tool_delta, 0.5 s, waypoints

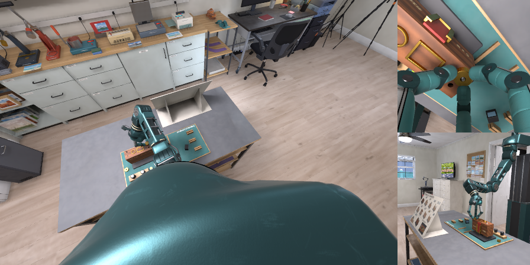R -312 720 342, 0 100 0, 75 0 66, 19, tips 0 -19 151, 14 8 151, -16 9 152. Base. Camera 858, 0 87 50, 100 0 0

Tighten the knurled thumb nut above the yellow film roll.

R499500500500499618485t500506497i494496498m509494496 B500500500
